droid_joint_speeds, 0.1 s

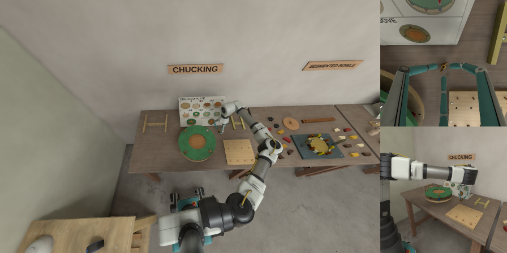R joints 80 56 -79 72 -97 88 -36, 610 -377 28, 0 0 -100, -62 -79 0, 38, tips 0 -26 200, 21 13 199, -22 13 200. Torso joints 332. Base. Head -10 58. Camera 89 -22 1008, 52 -9 -85, -17 -98 0

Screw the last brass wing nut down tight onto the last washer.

[-0.10, -0.04, -0.02, -0.07, -0.02, -0.11, -0.03, 0.78, 0.000, 0.000, 0.000, 0.000, 0.000, 0.000, 0.000, 0.000, 0.000, 0.000, 0.000, 0.000, 0.00, 0.00, 0.00]
